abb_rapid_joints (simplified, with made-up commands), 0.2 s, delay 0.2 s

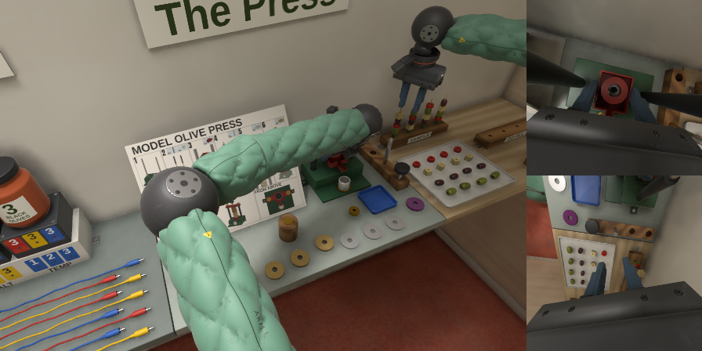R joints 122 49 -110 92 -71 94 -71, 818 -344 232, 1 -1 -100, 93 36 0, 30. L joints 107 12 -105 90 76 -72 -97, 869 -151 89, 50 0 -86, 0 -100 0, 57. Torso joints 563. Base. Camera 238 300 725, 69 -24 -69, -38 -92 -6
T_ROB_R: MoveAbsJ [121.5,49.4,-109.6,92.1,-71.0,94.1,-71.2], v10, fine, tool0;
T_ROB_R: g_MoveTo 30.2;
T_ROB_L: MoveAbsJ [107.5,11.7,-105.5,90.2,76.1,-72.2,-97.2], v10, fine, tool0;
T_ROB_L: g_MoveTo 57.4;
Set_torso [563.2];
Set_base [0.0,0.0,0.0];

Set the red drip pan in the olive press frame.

T_ROB_L: MoveAbsJ [107.3,11.7,-105.5,90.1,76.1,-72.1,-97.3], v10, fine, tool0;
T_ROB_L: g_MoveTo 48.0;
